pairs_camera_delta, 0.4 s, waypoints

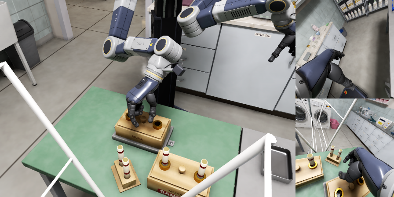R -16 72 712, 8 92 38, -89 23 -38, 21, tips 15 20 124, 16 69 125, 6 43 74, -10 40 66, -21 39 59. L 499 -153 821, -2 77 63, -94 20 -28, 96, tips 15 12 123, 21 -106 124, 4 -106 125, -13 -107 122, -28 -104 102. Base. Camera 682, 1 -75 -66

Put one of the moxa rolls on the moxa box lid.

R: position x=-45 y=+30 z=-40 rotation rx=-4.3 ry=+5.9 rz=-0.4 grip=-7 thumb thumb_x=+0 thumb_y=+9 thumb_z=+0 index index_x=+0 index_y=-6 index_z=-1 middle middle_x=+0 middle_y=+0 middle_z=-1 ring ring_x=-1 ring_y=+0 ring_z=+0 little little_x=+0 little_y=+0 little_z=-1 | L: position x=+0 y=+0 z=+0 | base forward=+0 left=+0 turn_left=+0.0
